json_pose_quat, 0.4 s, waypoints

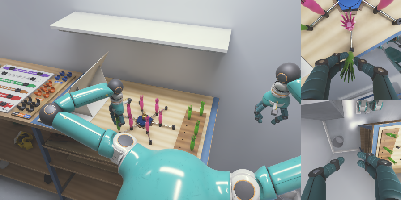R 359 -272 328, 16 1 -99, 0 100 1, 31, tips 0 -25 145, 12 24 147, -12 23 147. L 324 390 106, 2 3 -100, -54 -84 -4, 9, tips 0 13 144, 12 -14 146, -12 -13 146. Base. Camera -486 -124 975, 74 30 -60, 38 -92 0
{"right": {"position": [0.359, -0.272, 0.328], "rotation": [0.080, 0.000, 0.997, 0.003], "gripper": 0.031, "thumb": [0.000, -0.025, 0.145], "index": [0.012, 0.024, 0.147], "middle": [-0.012, 0.023, 0.147]}, "left": {"position": [0.324, 0.390, 0.106], "rotation": [0.019, -0.959, 0.282, -0.005], "gripper": 0.009, "thumb": [0.000, 0.013, 0.144], "index": [0.012, -0.014, 0.146], "middle": [-0.012, -0.013, 0.146]}, "base": [0.000, 0.000, 0.000]}

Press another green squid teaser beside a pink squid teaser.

{"right": {"thumb": [0.000, -0.024, 0.146]}, "left": {"position": [0.323, 0.388, 0.103], "rotation": [0.023, -0.959, 0.281, -0.003], "gripper": 0.000, "thumb": [0.000, -0.022, 0.121], "index": [0.012, 0.017, 0.129], "middle": [-0.012, 0.017, 0.129]}}
